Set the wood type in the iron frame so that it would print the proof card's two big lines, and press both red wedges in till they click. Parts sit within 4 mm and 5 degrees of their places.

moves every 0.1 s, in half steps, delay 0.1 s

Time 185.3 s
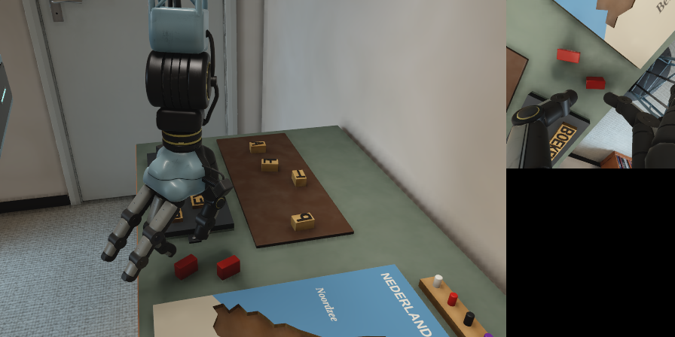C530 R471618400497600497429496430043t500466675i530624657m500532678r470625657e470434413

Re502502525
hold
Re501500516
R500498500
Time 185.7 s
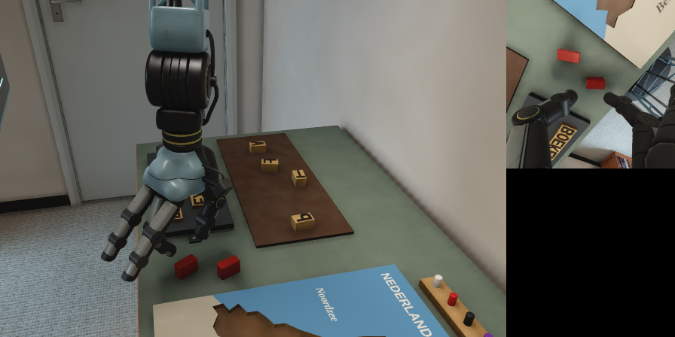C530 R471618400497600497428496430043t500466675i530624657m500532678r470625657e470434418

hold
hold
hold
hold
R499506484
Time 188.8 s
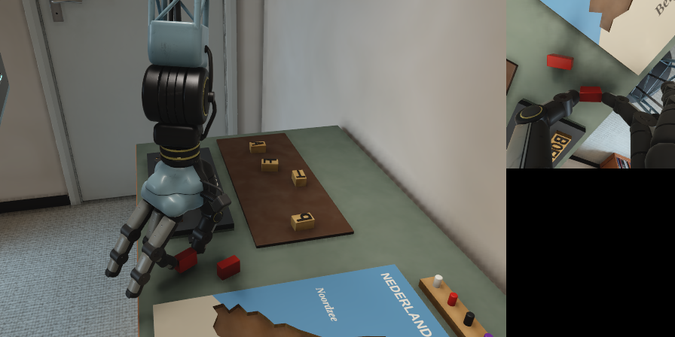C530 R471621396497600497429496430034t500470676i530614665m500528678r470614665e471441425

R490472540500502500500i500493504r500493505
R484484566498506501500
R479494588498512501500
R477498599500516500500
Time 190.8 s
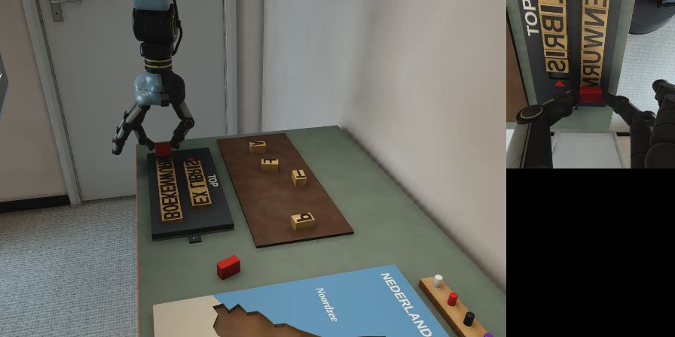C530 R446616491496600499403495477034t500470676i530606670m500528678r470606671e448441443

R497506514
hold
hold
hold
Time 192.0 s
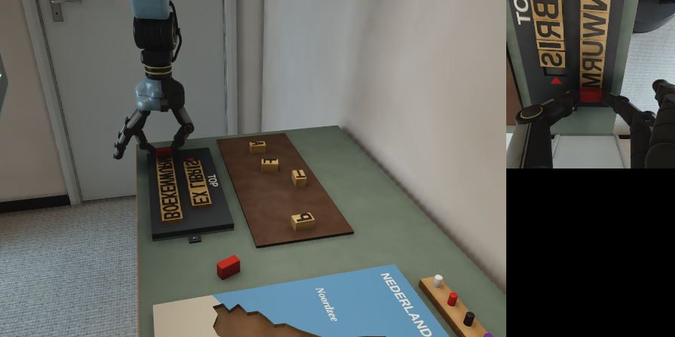C530 R445622493497600497402496478034t500470676i530606670m500528678r470606671e446447448

R498516501
hold
R500502500
hold
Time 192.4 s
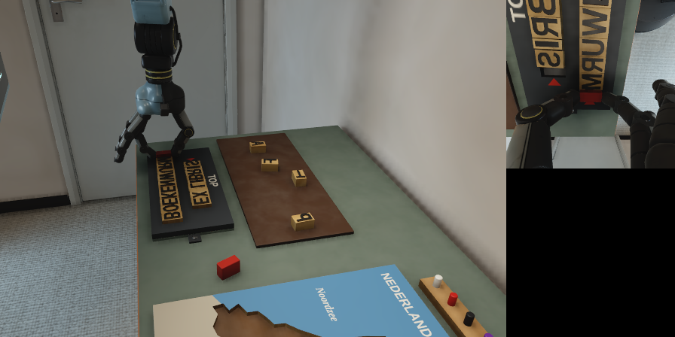C530 R445624494497600497402496478034t500471675i530606670m500528678r470606671e446449449

hold
Rt500502500m500497500
Rt500499500m500499500
Rm500501500
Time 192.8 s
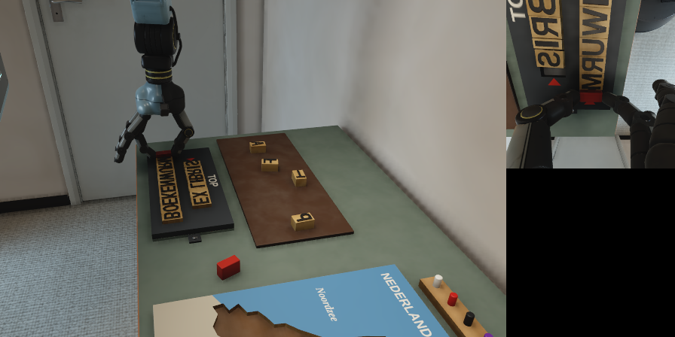C530 R445624494497600497402496478034t500471675i530606670m500529678r470606671e446449449

hold
Rt500499500m500501500
Rt500498500m500501500
Rt500496500m500502499
Rt500496500
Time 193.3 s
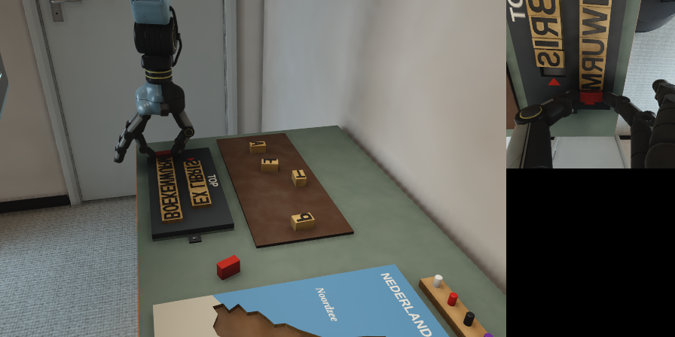C530 R445624494497600497402496478037t500470675i530606670m500530678r470606671e446449449

Rt500496500m500501500
hold
R502494499
R502482499
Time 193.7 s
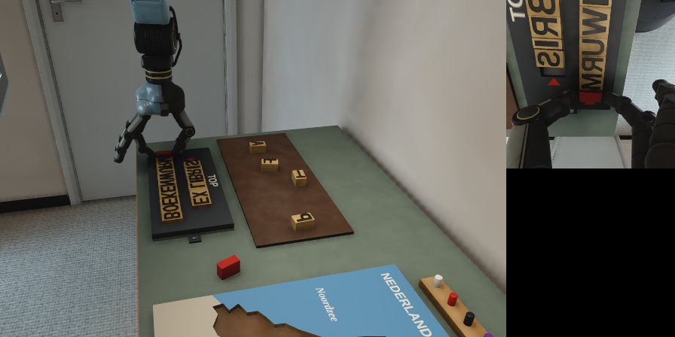C530 R445624494497600497402496478042t500466675i530606670m500532678r470606671e446449449

R502472499i500506496r500506496
R507468500501500497500t500500501i500511493r500512492
R518474502504498495500i500514490r500514490
R533486507504498492500i500512492m500501500r500511491
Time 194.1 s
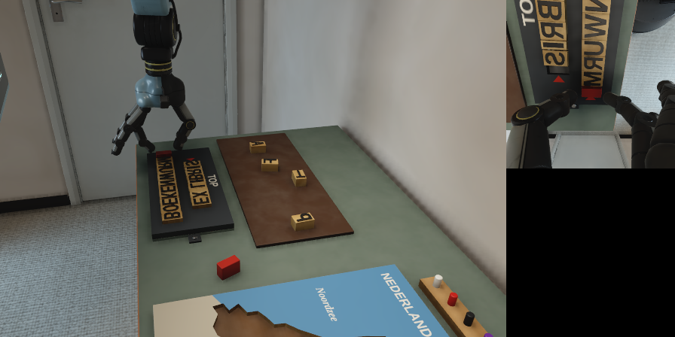C530 R446619494498600498402497478043t500465676i530614665m500532678r470615665e445445447

R536500507504500492500i500508494r500507494
R529510507504500495500r500505496
R515514504i500502498
R506516501i500501499
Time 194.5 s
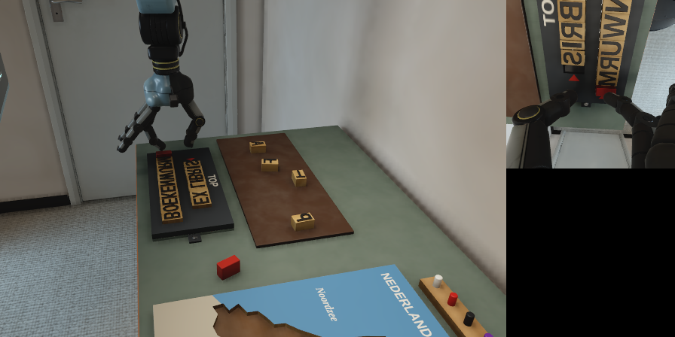C530 R452619495502600500403502477043t500465676i530623658m500532678r470622659e445444447

R500518500
R499518498
R501522497
R502528499501500497500m500504503
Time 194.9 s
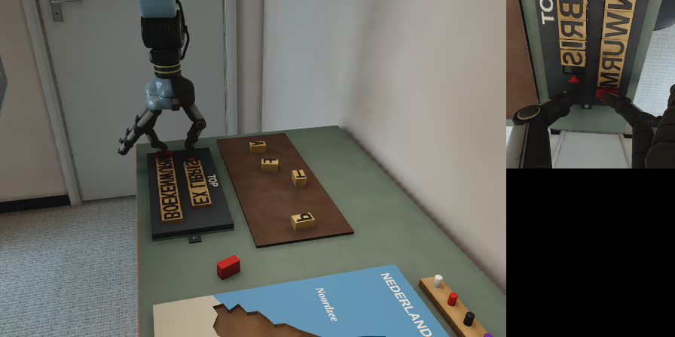C530 R452621496501600501403501477041t500465676i530624657m500530675r470623659e446446448

R502532499m500504504e479522523
R504538499m500504505e478524524
R504540499m500506507
hold
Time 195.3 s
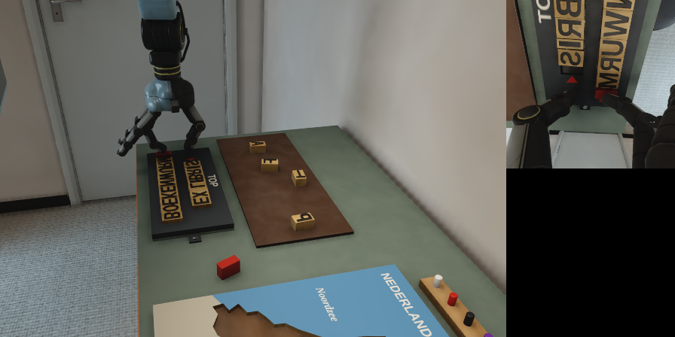C530 R452622495500600501403500477040t500465676i530624657m500529673r470623659e446447448

Rm500508509
Rm500509510
Rm500510510
R507524500m500511510
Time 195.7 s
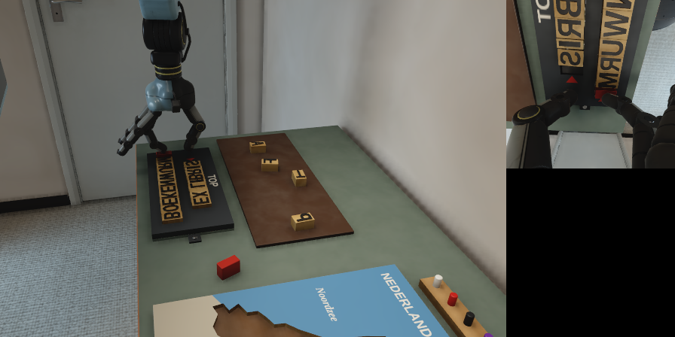C530 R452622495499600500403499477040t500465676i530624657m500529674r470623659e448448447

R506500498m500512510
R506488494
R505486482
R508486461m500508501
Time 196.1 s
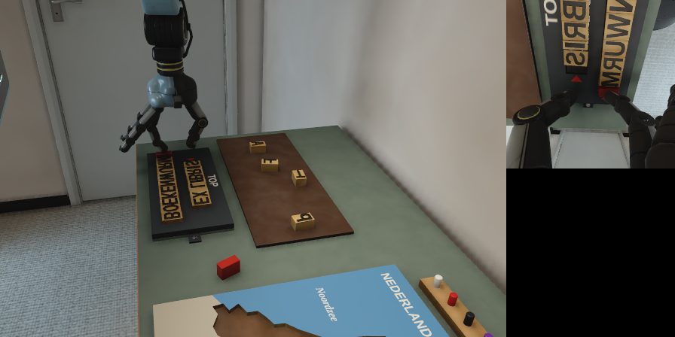C530 R453619495500600501403501477047t500465676i530624657m500536683r470623659e447445446

R520488439501498497500m500498497
R530492418500496500500m500493495
R536498402500492500500m500493495
R539498395498488501500
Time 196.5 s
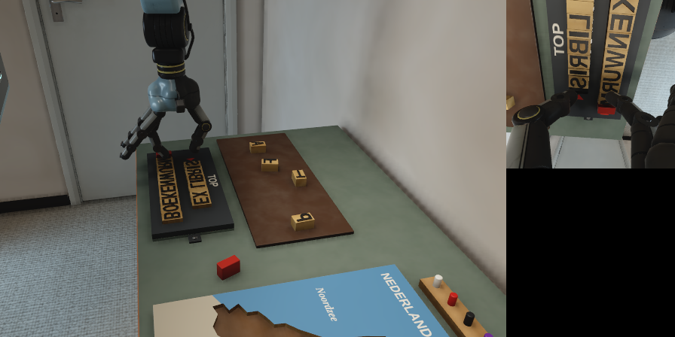C530 R458617482502600501403502475045t500465676i530624657m500535680r470623659e448440442

R536500392498486501500
R539500393499486503500
R538500394499486503500
R538500394498484504500
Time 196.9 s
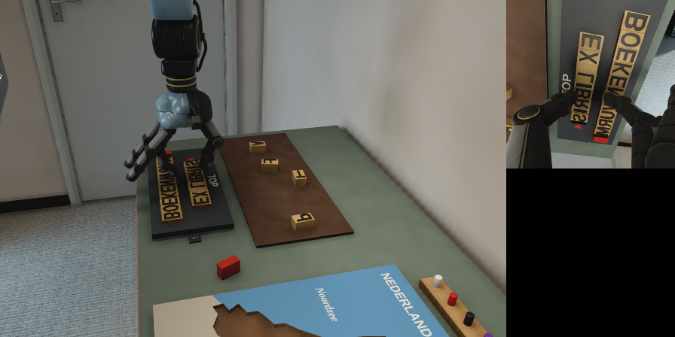C530 R466617460501600501406501466043t500465676i530624657m500532678r470623659e457436433

R536500392497484502500
R539500393498486501500
R538500394498486501500
R538500394498486504500
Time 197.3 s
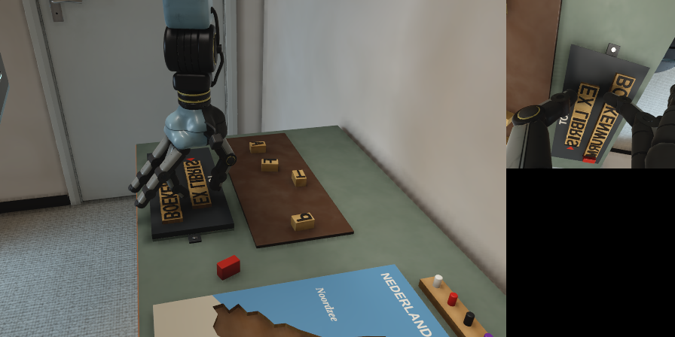C530 R474617438500600500410500456043t500465676i530624657m500532678r470623659e466434422

R539500393498486504500
R539502393498486501500
R538502394498486501500
R535502400498488501500
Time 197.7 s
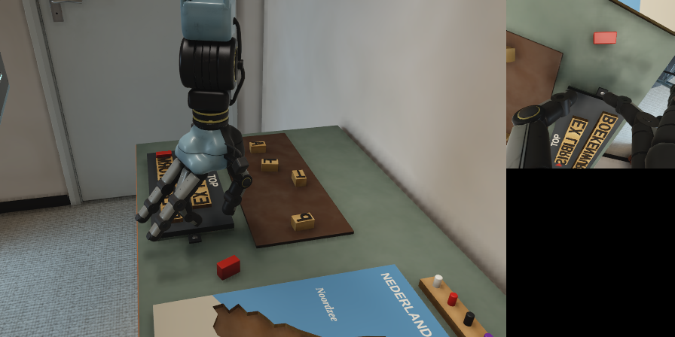C530 R481617418498600499415498447043t500465676i530624657m500532678r470623659e477433410

R535502405498492501500
R526508423498494501500
R518514447
R512514471
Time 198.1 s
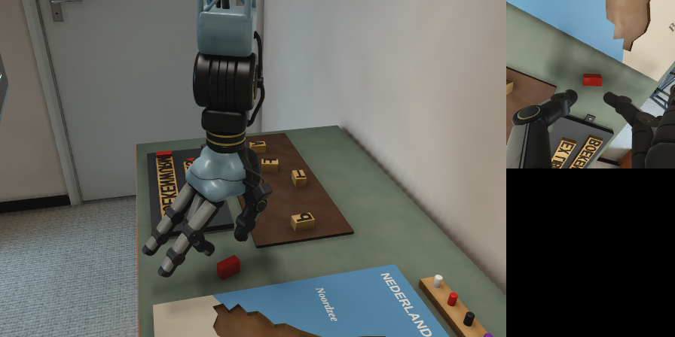C530 R489618398497600498419496441043t500465676i530624657m500532678r470623659e485433398

R507506488
hold
hold
hold
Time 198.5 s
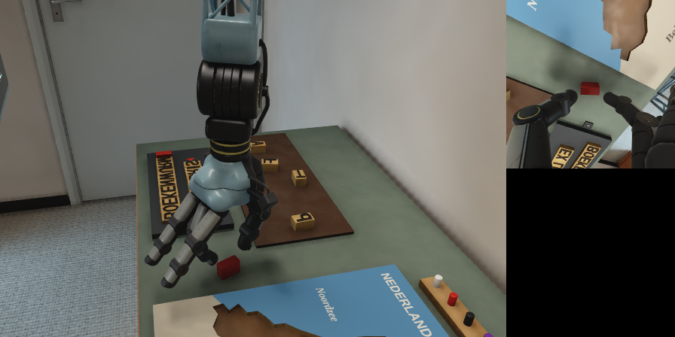C530 R490619396497600498419496441043t500465676i530624657m500532678r470623659e486435398

R498508501
R498516501
R498522501e507524524
R500524500e508524523
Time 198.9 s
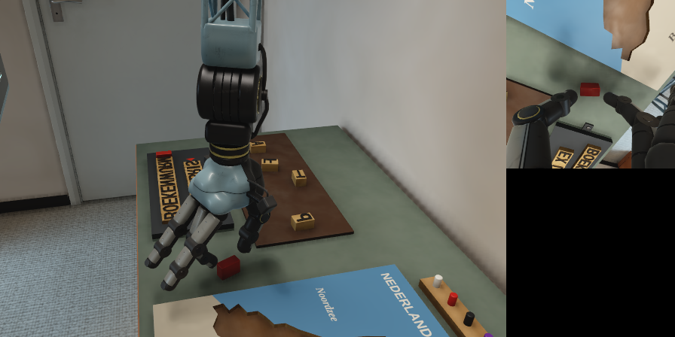C530 R490622396497600498419496441043t500465676i530624657m500532678r470623659e486436400

R500522500
R500522500
hold
R500504500
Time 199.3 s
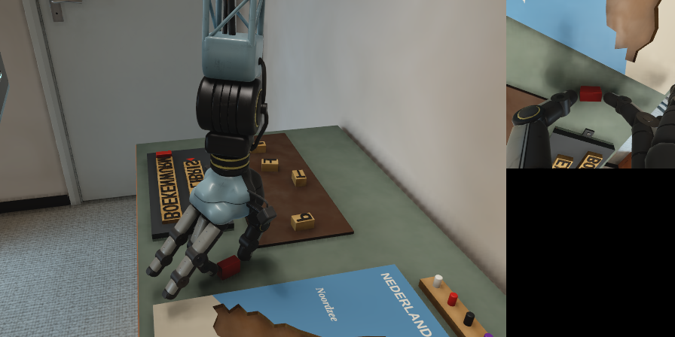C530 R490626396497600498419496441043t500465676i530624657m500532678r470623659e488441404

R499500498
hold
Rt500502500m500498500
Rt500505500m500495500
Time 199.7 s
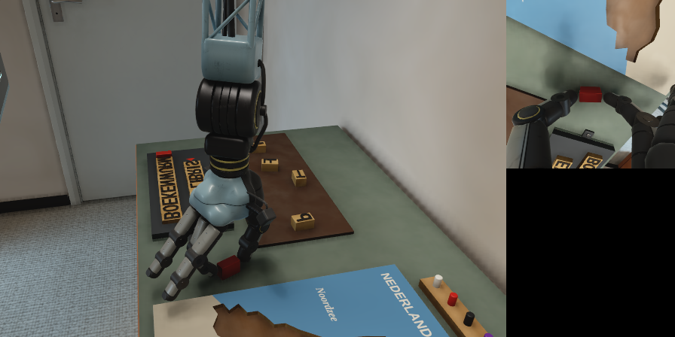C530 R489626396497600498419496441043t500465676i530624657m500532678r470623659e488442405

Rt500505500m500495500
Rt500503499m500497499r500502498
Rt500504499i500494505m500494498r500498501
Ri500493506r500495504
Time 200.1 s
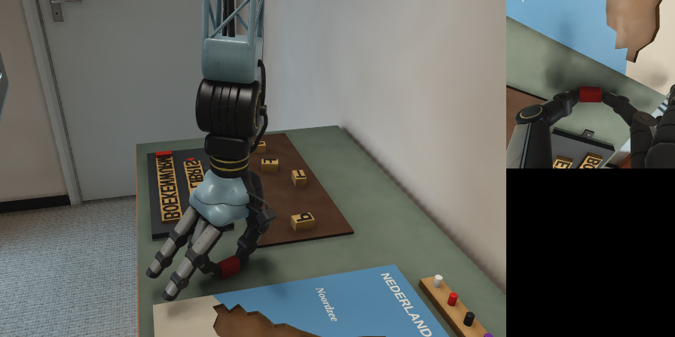C530 R489626396497600498419496441035t500469676i530624657m500528678r470622659e488442405

R500498500t500504499i500492506r500495504
R500486500i500492506m500495499r500498501
R500472500i500492506r500499500
R500460500i500492505
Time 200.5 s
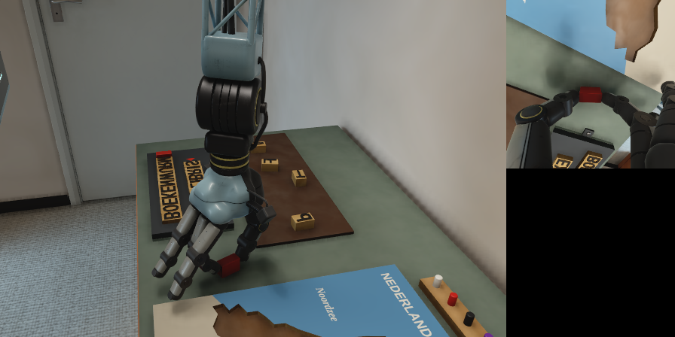C530 R490625396497600498419496441034t500470676i530614665m500528677r470612668e488441405

R497456507i500493504
R492464524
R488478547500502500500
R483490571500506500500
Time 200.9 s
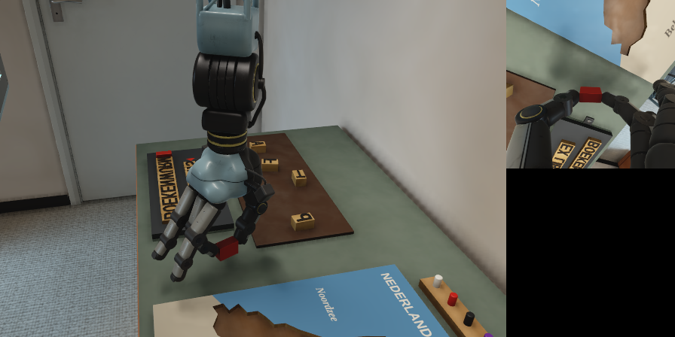C530 R488617399497600498419497441034t500470676i530606670m500528678r470608670e485433398

R477496589500510500500
R472498600500512500500
R470498604501514502500
R470500604501516502500
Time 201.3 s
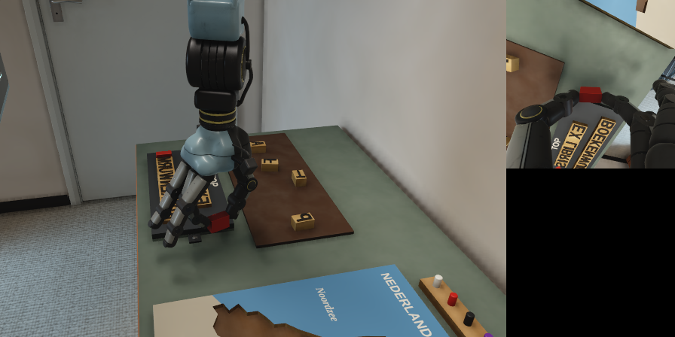C530 R483616417497600498415496447034t500470676i530606670m500528678r470608670e480432405

R472500603500516500500
R471500605500514500500e467510555
R470498606502514499500e467510551
R470500604503514501500e470512549
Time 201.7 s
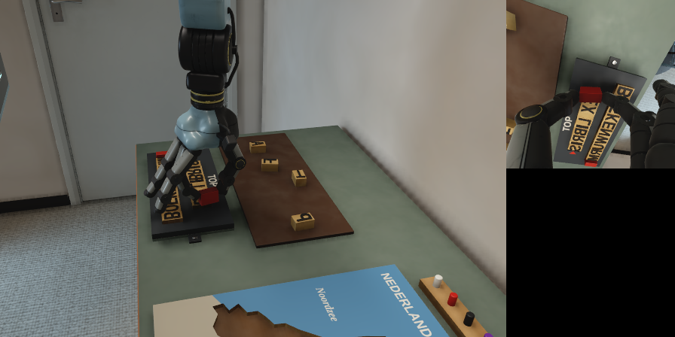C530 R477616439496600498410496457034t500470676i530606670m500528678r470608670e474433414

R472500603503514501500e472514545
R471500605500516500500e472516545
R471500605500516500500e472518545
R473500604502514499500e470520546
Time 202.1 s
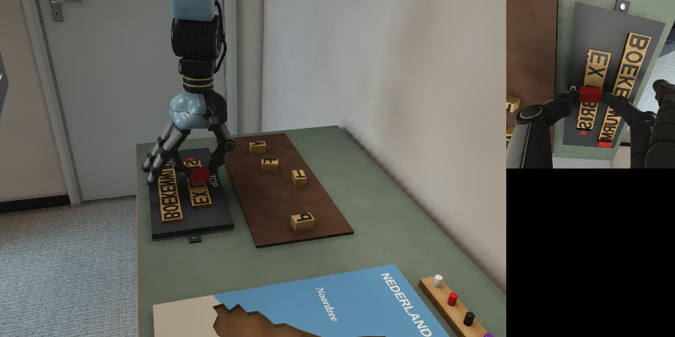C530 R471616460496600498405496468034t500470676i530606670m500528678r470608670e468436424

R472500603502514499500e472520545
R474502594500512500500e474522541
R477502582500508500500
R484508559
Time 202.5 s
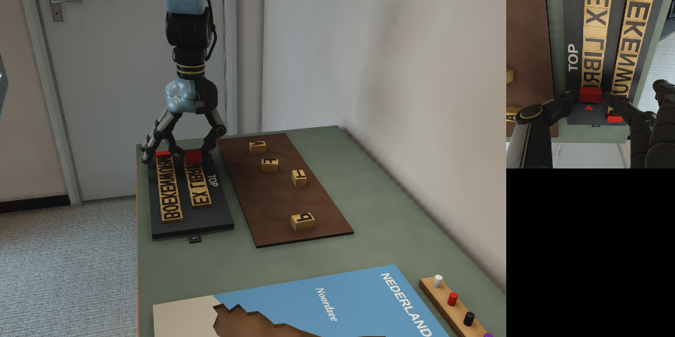C530 R465616481496600499403496476034t500470676i530606670m500528678r470608670e462441433

R488510539
R494508521503500501500
hold
hold
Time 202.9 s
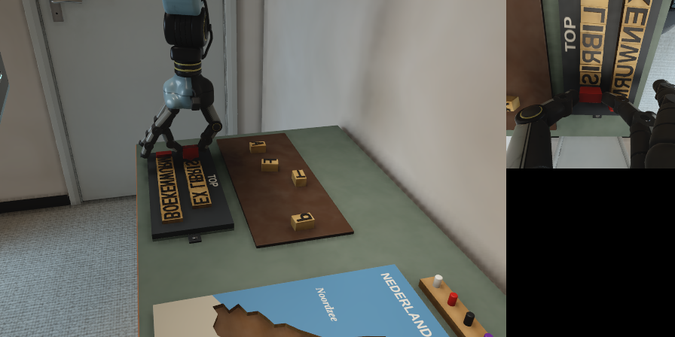C530 R463618488496600499403496477034t500470676i530606670m500528678r470608670e460445438

hold
R499512503
R499522503501500497500
R500520500
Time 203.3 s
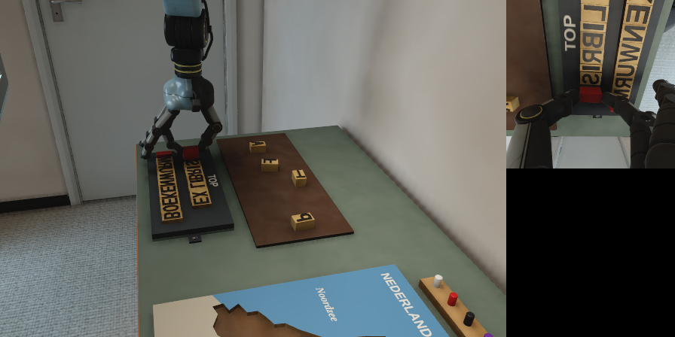C530 R463619488496600500403496477034t500470676i530606670m500528678r470608670e460445438

R501510494
R501506494
R502512499
R499514503
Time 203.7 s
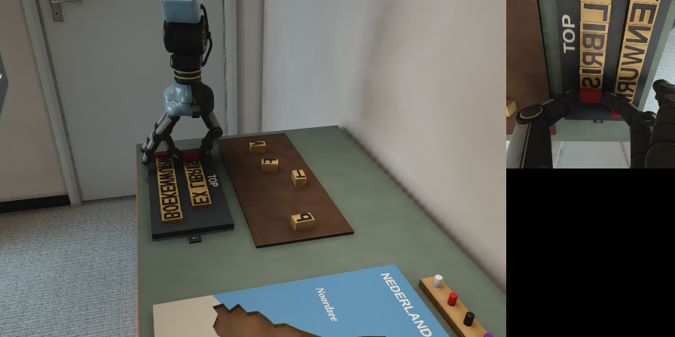C530 R463622488497600500403497477034t500470676i530606670m500528678r470608670e459447440

R500516500
hold
hold
hold
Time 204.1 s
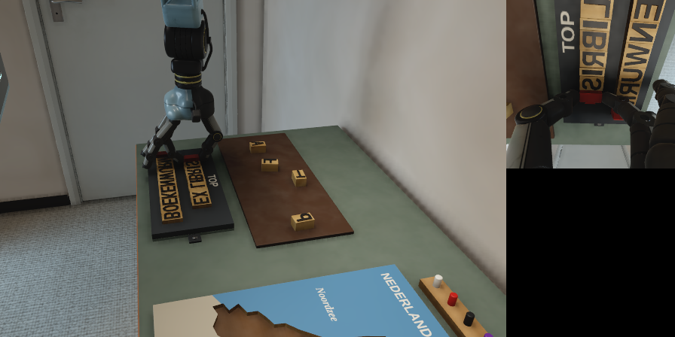C530 R463624488497600500403497477034t500470675i530606670m500528678r470608670e460449441

hold
Rt500502500m500497500r500503498
Rt500501500m500499500r500501500
R500502500t500499500m500501500
hold
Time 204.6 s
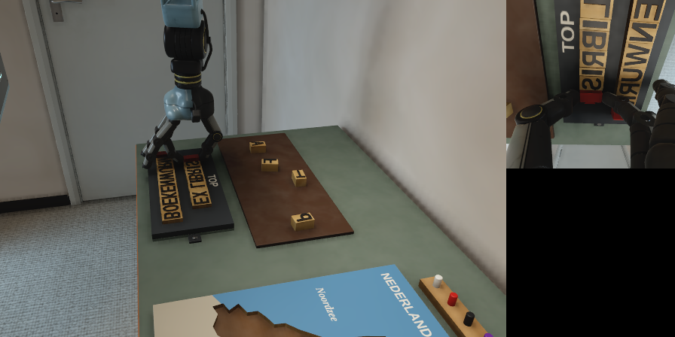C530 R463624488497600500403497477035t500470676i530606670m500528678r470608670e459449441

Rt500498500m500501500r500499501
Rt500497500r500498502
Rt500496500m500502499
Rt500496500r500501500
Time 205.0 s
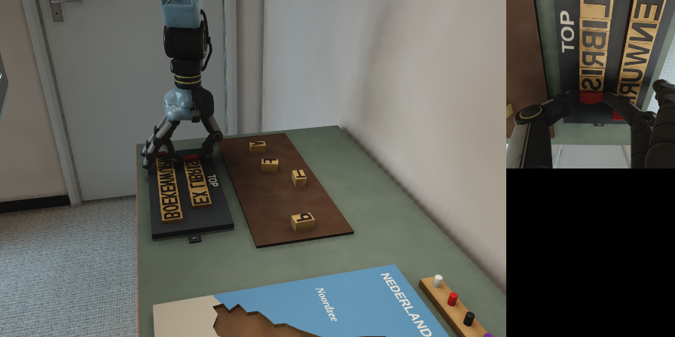C530 R463624488497600500403498477037t500470675i530606670m500530678r470608670e459449442

Rt500496501m500501500
Rt500496501
R500494500r500499501
R500482500r500497502
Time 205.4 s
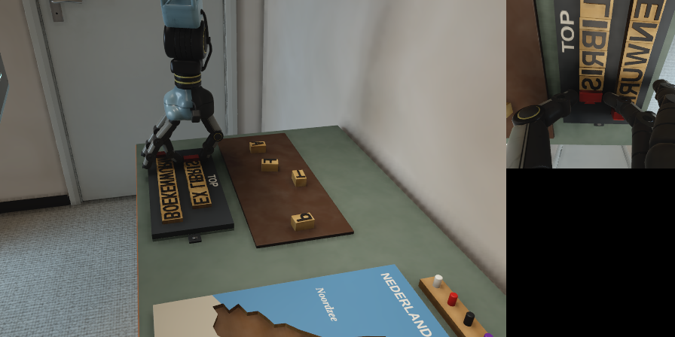C530 R463624488497600500403498477041t500467675i530606670m500532678r470608670e459449442

R502470499t500499500i500505497r500505497
R507468500i500511493r500512492
R519474504501500497500t500501500i500514490m500501500r500514489
R534486508501500494500i500511492r500511491
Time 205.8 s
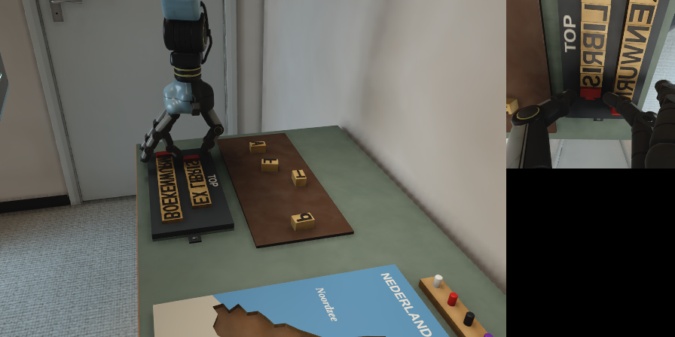C530 R463619488497600500403497477043t500465676i530611667m500531678r470612668e459446439

R537500509501500494500i500508494r500508493
R529510507r500508493
R517516503i500502498r500505496
R506516501r500505496
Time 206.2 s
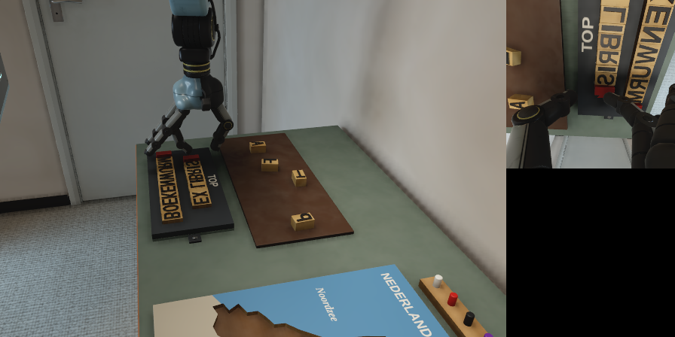C530 R470619490500600501403500477043t500466676i530624658m500532678r470621661e460446438

R500516500i500501499r500502498
R500518500i500504496r500501499
R502524499501500497500r500502498
R500528500m500503503
